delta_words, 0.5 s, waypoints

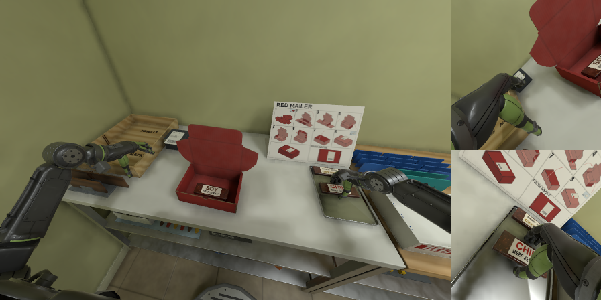R 493 563 388, -1 100 1, 18 -1 98, 67, tips 15 5 124, 21 87 125, 4 87 124, -12 88 121, -27 88 109. L -332 428 413, 12 97 23, -45 26 -85, 96, tips 15 12 123, 21 -104 125, 4 -106 126, -13 -106 121, -28 -103 103. Base. Camera 581, 0 66 75, 100 0 0

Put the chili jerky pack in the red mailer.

R left 1 down 9 near 2 tipnear 1 close 32t500516500i500483500m500485501r500482500l500490500 L left 1 down 1 away 1t500499501i500499500m500500500r500500500l500498500 B500500500
